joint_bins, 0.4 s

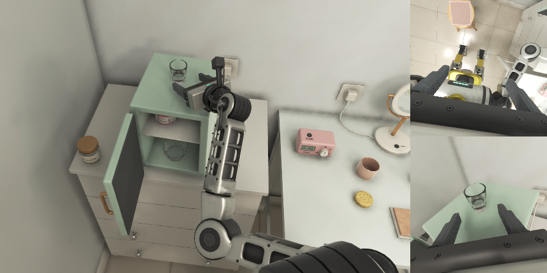R joints 68 15 57 95 157 71 -36, 435 -701 1152, 59 -73 -34, -78 -62 0, 72. L joints 159 -5 -105 53 -21 115 -115, 275 -49 1352, 0 0 -100, 0 -100 0, 110. Torso joints 396. Camera 341 5 1754, 4 -65 -76, -99 -11 4

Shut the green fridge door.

125 105 118 138 105 117 147 54 128 128 128 128 128 128 128 255 128
